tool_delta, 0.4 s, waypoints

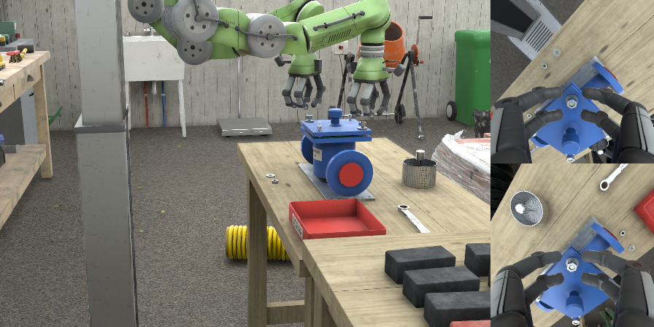R 310 323 1629, 0 100 0, -63 0 -78, 26, tips 18 -21 131, 18 20 131, -18 21 130, -18 -21 130. L 156 324 1749, 0 100 0, 60 0 80, 25, tips 18 21 131, 18 -21 130, -18 -21 130, -18 21 130. Base. Camera 1315, 0 26 96, 100 1 0

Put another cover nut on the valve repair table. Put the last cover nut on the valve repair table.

R500503512500500528500t500500500i500500500m500501501r500500501 L500503513500500520501t500500500i500499501m500500501r500500501 B500500500
